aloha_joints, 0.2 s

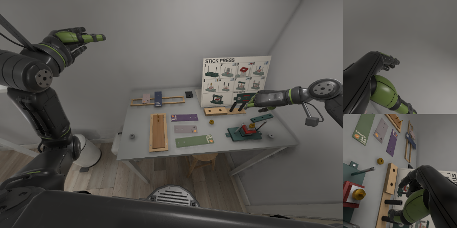R joints 47 68 -38 93 102 -67 -75, 507 -356 158, 39 -7 -92, 16 99 -1, 33, tips 15 14 124, 15 80 126, 6 43 73, -10 41 64, -21 39 58. L joints 39 35 8 137 25 -88 111, 492 299 457, 85 -53 -5, -53 -85 4, 96, tips 15 12 123, 21 -106 124, 4 -106 125, -13 -107 122, -28 -104 102. Torso joints 463. Base. Camera 98 6 577, 63 6 -77, 10 -100 0
[0.673, 0.614, 0.145, 2.388, 0.432, -1.535, 1.930, 1.00, 0.015, 0.012, 0.123, 0.021, -0.106, 0.124, 0.004, -0.106, 0.125, -0.013, -0.107, 0.122, -0.028, -0.104, 0.102, 0.812, 1.189, -0.661, 1.618, 1.772, -1.174, -1.316, 0.34, 0.015, 0.014, 0.124, 0.015, 0.080, 0.126, 0.006, 0.043, 0.073, -0.010, 0.041, 0.064, -0.021, 0.039, 0.058, 0.463, 0.000, 0.000, 0.000]

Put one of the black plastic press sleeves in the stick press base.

[0.675, 0.615, 0.148, 2.391, 0.435, -1.539, 1.931, 1.00, 0.015, 0.012, 0.123, 0.021, -0.106, 0.124, 0.004, -0.106, 0.125, -0.013, -0.107, 0.122, -0.028, -0.104, 0.102, 0.923, 1.038, -0.702, 1.459, 1.687, -1.213, -1.336, 0.34, 0.015, 0.014, 0.125, 0.015, 0.080, 0.126, 0.006, 0.044, 0.073, -0.010, 0.041, 0.065, -0.021, 0.039, 0.060, 0.463, 0.000, 0.000, 0.000]
